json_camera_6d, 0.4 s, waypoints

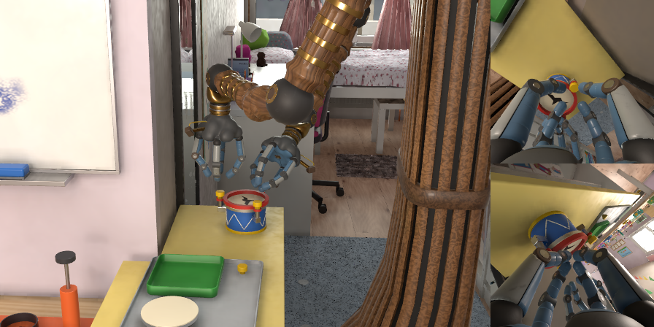R 48 61 1993, -50 74 -45, -34 -64 -69, 12, tips 0 -16 178, 16 0 178, 0 15 179, -16 0 178. L -79 25 1943, -3 94 33, -100 -5 6, 41, tips 0 30 179, 30 0 179, 0 -30 179, -30 0 179. Camera 829, 0 -95 -32
{"right": {"position": [0.048, 0.061, 1.993], "rotation": [0.797, 0.194, -0.572, -0.337, -0.643, -0.687], "gripper": 0.012, "thumb": [0.000, -0.016, 0.178], "index": [0.016, 0.000, 0.178], "middle": [0.000, 0.015, 0.179], "ring": [-0.016, 0.000, 0.178]}, "left": {"position": [-0.079, 0.025, 1.943], "rotation": [-0.070, 0.331, -0.941, -0.997, -0.053, 0.056], "gripper": 0.041, "thumb": [0.000, 0.030, 0.179], "index": [0.030, 0.000, 0.179], "middle": [0.000, -0.030, 0.179], "ring": [-0.030, 0.000, 0.179]}}

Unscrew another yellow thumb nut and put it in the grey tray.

{"right": {"position": [0.048, 0.070, 1.995], "rotation": [0.796, 0.194, -0.573, -0.339, -0.641, -0.688], "gripper": 0.012, "thumb": [0.000, -0.016, 0.178], "index": [0.016, 0.000, 0.178], "middle": [0.000, 0.016, 0.178], "ring": [-0.016, 0.000, 0.179]}, "left": {"position": [-0.076, 0.020, 1.958], "rotation": [-0.145, 0.322, -0.935, -0.990, -0.050, 0.136], "gripper": 0.041, "thumb": [0.000, 0.030, 0.179], "index": [0.030, 0.000, 0.179], "middle": [0.000, -0.030, 0.179], "ring": [-0.030, 0.000, 0.179]}}
